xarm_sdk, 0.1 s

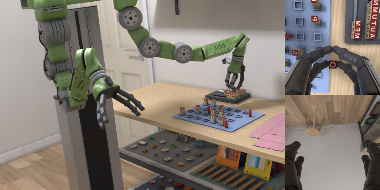R 566 -238 1083, 71 0 -71, 0 100 0, 126, tips 18 -74 147, 18 74 147, -18 74 147, -18 -74 147. L 303 667 916, -22 -1 -98, -5 100 0, 0, tips 18 7 146, 18 -7 146, -18 -14 147, -18 16 146. Base. Camera 1615 -940 1518, -76 58 -28, 63 77 -10
right.set_servo_cartesian([566.3, -237.7, 1083.0, -179.7, 44.9, -179.8])
right.set_gripper_position(850)
right.move_thumb(18.4, -73.8, 146.7)
right.move_index(18.4, 73.7, 146.7)
right.move_middle(-18.4, 73.7, 146.7)
right.move_ring(-18.4, -73.7, 146.7)
left.set_servo_cartesian([303.0, 666.8, 916.3, -179.8, -12.7, -177.5])
left.set_gripper_position(0)
left.move_thumb(18.4, 6.6, 145.8)
left.move_index(18.4, -6.7, 145.8)
left.move_middle(-18.4, -14.2, 146.7)
left.move_ring(-18.4, 16.1, 146.4)
base.move(0.0, 0.0, 0.0)

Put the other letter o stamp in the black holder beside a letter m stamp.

right.set_servo_cartesian([566.3, -238.0, 1082.9, -179.9, 44.9, -179.9])
left.set_servo_cartesian([248.3, 693.1, 916.0, -180.1, -13.2, -176.9])
left.move_thumb(18.4, 4.5, 144.8)
left.move_index(18.4, -3.5, 144.1)
left.move_middle(-18.4, -8.6, 144.6)
left.move_ring(-18.4, 10.6, 144.4)
base.move(-0.1, 0.0, 0.0)
